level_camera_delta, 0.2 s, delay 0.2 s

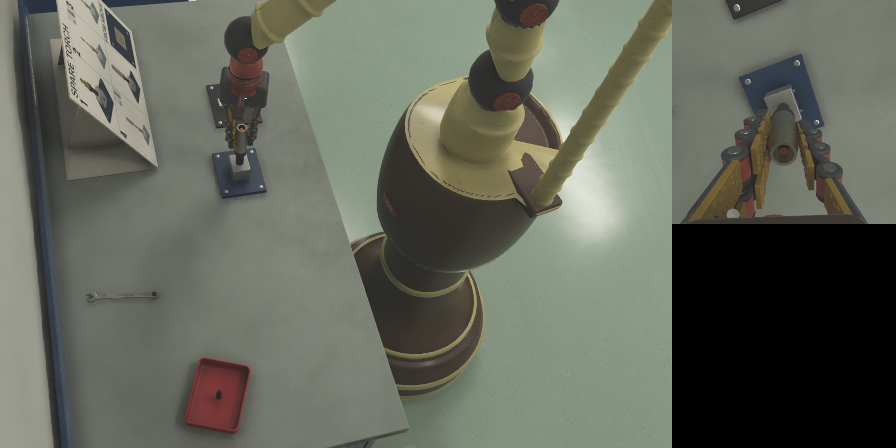R -14 1293 1020, 1 100 0, 100 -1 -3, 24. Base. Camera 1432, 12 84 53, 99 -14 0

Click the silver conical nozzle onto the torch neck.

R500508500500521500476
